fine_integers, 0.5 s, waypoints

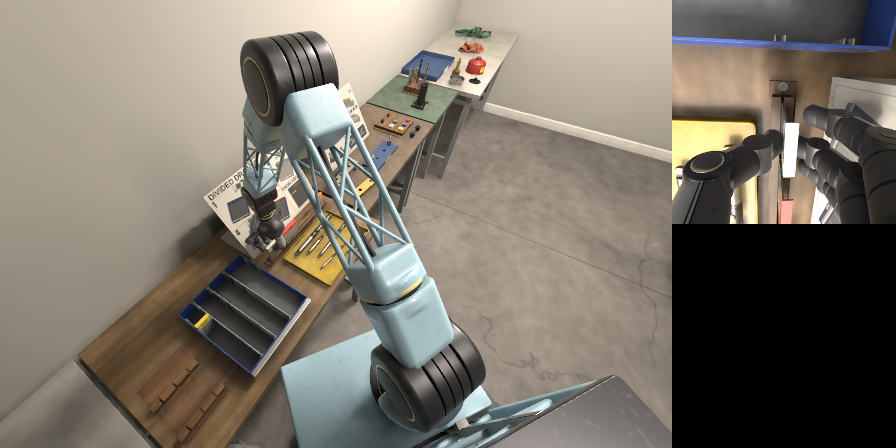R 658 178 71, 2 2 -100, 81 58 2, 0, tips 0 -11 175, 30 27 178, 0 9 175, -30 27 178. Camera 11 176 941, 59 -23 -78, -36 -93 0
65848,17769,7148,14284,27900,368,0,0,-1057,17461,3034,2728,17777,0,923,17493,-3034,2747,17824

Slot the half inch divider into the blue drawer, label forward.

65848,17774,13148,14126,27887,538,0,0,356,16781,3034,2721,17815,0,-470,16856,-3034,2775,17832
